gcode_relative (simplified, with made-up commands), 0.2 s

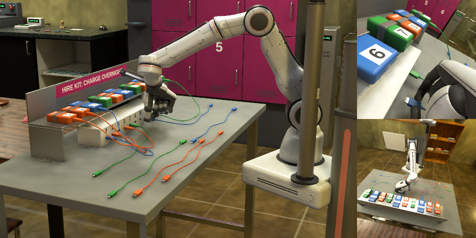R 598 251 846, 16 7 -99, 41 -91 0, 2, tips 25 50 154, 26 82 157, 9 64 89, -15 60 80, -31 59 73. Base. Camera -864 1466 1401, 70 -66 -28, -68 -73 0

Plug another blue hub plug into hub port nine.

G91 G1 X6.1 Y2.3 Z-2.6 A0.0 B0.0 C0.0 S0.0
